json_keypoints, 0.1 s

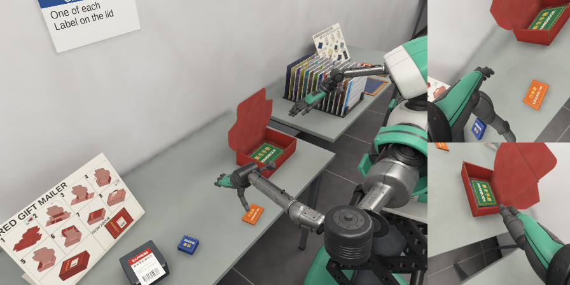R 446 -302 149, -5 -3 -100, 79 62 -6, 30, tips 55 104 74, 27 143 97, 5 154 102, -18 145 98, -40 123 85. L 474 352 136, -4 1 -100, -89 46 4, 96, tips 15 32 110, 21 -126 111, 4 -127 111, -12 -125 109, -29 -120 90. Base. Camera 62 977 930, 50 -63 -59, -81 -59 -6
{"right": {"points": [452.0, -297.8, 269.2, 426.3, -317.1, 150.9, 465.2, -286.6, 147.9], "thumb": [55.3, 103.8, 74.2], "index": [26.8, 143.2, 96.7], "middle": [4.5, 153.5, 102.1], "ring": [-17.8, 145.0, 97.7], "little": [-40.3, 122.7, 85.2]}, "left": {"points": [479.2, 349.9, 256.0, 422.8, 378.4, 138.6, 525.7, 325.0, 133.6], "thumb": [15.1, 32.5, 109.7], "index": [21.2, -126.1, 110.9], "middle": [3.9, -126.8, 111.5], "ring": [-12.2, -124.8, 109.4], "little": [-29.0, -119.8, 89.5]}, "base": [0.0, 0.0, 0.000]}

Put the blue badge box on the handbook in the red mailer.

{"right": {"points": [452.1, -298.0, 269.1, 426.5, -317.3, 150.8, 465.2, -287.0, 147.8], "thumb": [55.4, 103.8, 74.2], "index": [26.9, 142.9, 96.9], "middle": [4.5, 153.0, 102.2], "ring": [-17.7, 145.1, 97.6], "little": [-40.3, 122.4, 85.5]}, "left": {"points": [497.3, 390.7, 246.7, 438.7, 410.0, 128.6, 548.7, 373.4, 124.9], "thumb": [15.1, 22.5, 117.7], "index": [21.2, -119.1, 115.9], "middle": [3.9, -114.8, 120.5], "ring": [-12.2, -119.9, 112.8], "little": [-28.0, -113.8, 94.5]}, "base": [0.0, -0.2, 0.000]}
